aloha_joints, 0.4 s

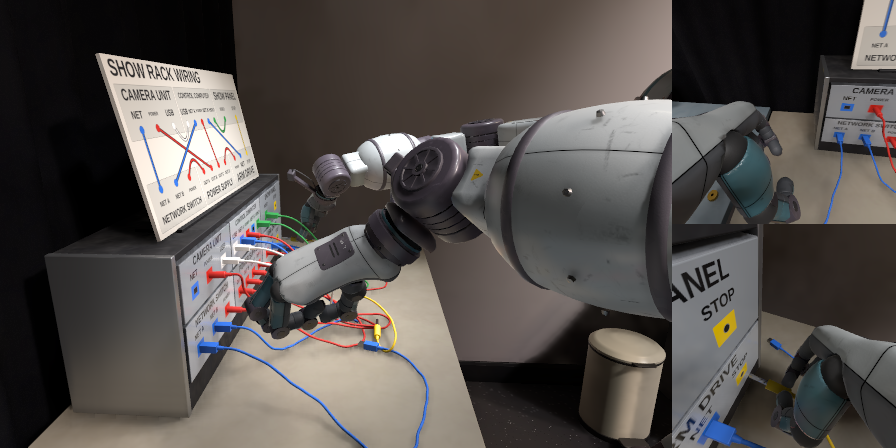R joints 107 51 -88 76 48 -80 129, 906 -500 875, 35 11 -93, 1 -99 -11, 0, tips 26 43 132, 27 69 135, 9 56 78. L joints 121 64 -97 115 51 -55 99, 779 241 1000, 20 -43 -88, -91 -42 0, 21, tips 24 -29 133, 25 -87 135, 9 -54 92. Torso joints 421. Base. Camera 690 763 1275, 9 -96 -26, -100 -9 -1
[2.112, 1.112, -1.701, 2.008, 0.899, -0.961, 1.734, 0.18, 0.024, -0.029, 0.133, 0.025, -0.087, 0.135, 0.009, -0.054, 0.092, 1.869, 0.894, -1.541, 1.330, 0.842, -1.401, 2.243, 0.00, 0.026, 0.043, 0.132, 0.027, 0.069, 0.135, 0.009, 0.056, 0.078, 0.421, 0.000, 0.000, 0.000]

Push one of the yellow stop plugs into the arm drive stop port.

[2.112, 1.113, -1.701, 2.008, 0.899, -0.960, 1.734, 0.18, 0.025, -0.030, 0.133, 0.025, -0.088, 0.135, 0.009, -0.054, 0.092, 1.874, 0.868, -1.514, 1.255, 0.923, -1.401, 2.159, 0.00, 0.029, 0.053, 0.128, 0.029, 0.059, 0.129, 0.009, 0.056, 0.077, 0.421, 0.000, 0.000, 0.000]
